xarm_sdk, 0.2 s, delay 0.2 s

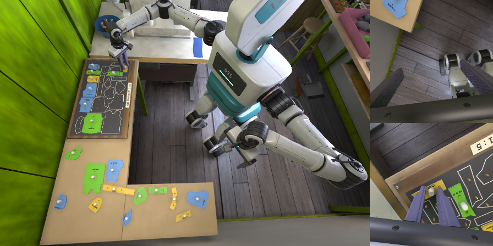R 454 -540 38, 0 0 -100, 92 38 0, 24. L 300 279 200, 0 0 -100, 0 -100 0, 128. Base. Camera 632 295 958, -29 -29 -91, -83 55 9
right.set_servo_cartesian([453.8, -540.3, 37.7, 179.8, 0.0, 112.5])
right.set_gripper_position(162)
left.set_servo_cartesian([300.3, 279.2, 199.8, 180.0, 0.0, 0.0])
left.set_gripper_position(850)
base.move(0.0, 0.0, 0.0)

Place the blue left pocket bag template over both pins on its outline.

right.set_servo_cartesian([454.7, -539.9, 39.9, 179.7, 0.0, 112.5])
right.set_gripper_position(174)
left.set_servo_cartesian([300.4, 279.1, 199.9, 180.0, 0.0, 0.0])
base.move(0.2, 0.0, 0.0)
